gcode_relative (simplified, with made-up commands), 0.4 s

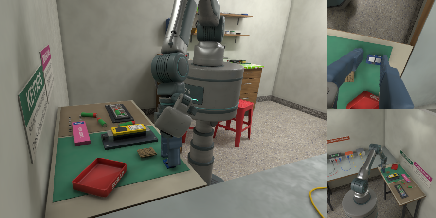R 625 297 20, 10 20 -97, 46 86 22, 46. Base. Camera 1015 619 351, -69 -64 -34, -69 72 3

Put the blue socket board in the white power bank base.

G91 G1 X0.0 Y0.0 Z0.0 A0.0 B0.0 C0.0 S27.1
